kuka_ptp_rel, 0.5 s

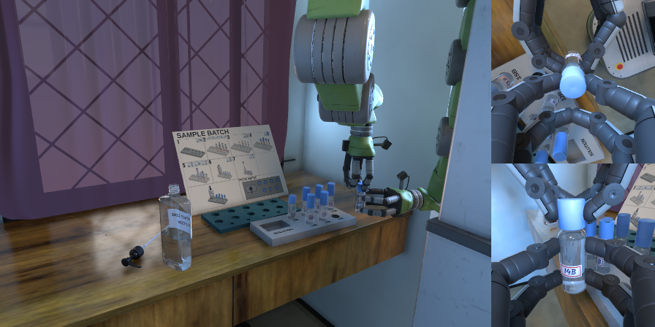R joints 54 6 -10 55 132 -154 21, 315 -166 849, 34 94 0, 94 -34 0, 19, tips 18 -17 145, 18 17 145, -18 18 145, -18 -17 145. L joints -54 -14 65 43 38 -115 66, 325 -143 903, 0 0 -100, -89 45 0, 16, tips 19 15 145, 18 -16 146, -18 -5 142, -18 4 142. Torso joints 825. Base. Camera -331 592 1206, 85 -47 -25, -48 -88 1

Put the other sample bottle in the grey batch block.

R: PTP_REL {A1 0.00, A2 -0.51, A3 0.27, A4 0.74, A5 0.69, A6 -0.55, A7 0.97}
R: GRIP(3.9)
L: PTP_REL {A1 -0.31, A2 6.36, A3 -8.81, A4 4.47, A5 1.28, A6 -2.82, A7 -56.09}
L: GRIP(0.8)
SET_torso({t1 -1.5})
